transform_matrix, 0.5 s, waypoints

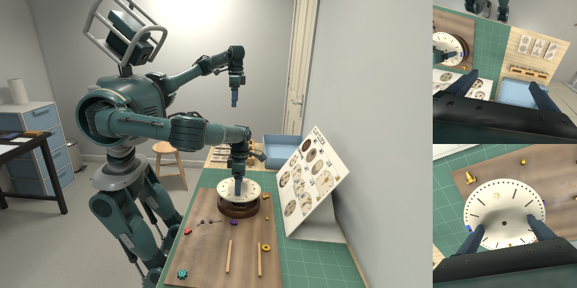R 460 -83 903, 0 -1 -100, -3 -100 1, 92. L 419 225 1158, 0 0 -100, 0 100 0, 110. Base. Camera 490 -903 1420, -13 91 -39, 99 14 -1
right matrix: 1.000 -0.031 -0.003 0.460 -0.031 -0.999 -0.010 -0.083 -0.003 0.010 -1.000 0.903; gripper: 0.092
left matrix: -1.000 -0.001 -0.005 0.419 -0.001 1.000 -0.004 0.225 0.005 -0.004 -1.000 1.158; gripper: 0.110
base: 0.000 0.000 0.000

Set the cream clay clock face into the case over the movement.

right matrix: 0.999 -0.033 0.002 0.460 -0.034 -0.999 0.002 -0.084 0.002 -0.002 -1.000 0.898; gripper: 0.096
left matrix: -1.000 -0.001 -0.005 0.420 -0.001 1.000 -0.004 0.225 0.005 -0.004 -1.000 1.158
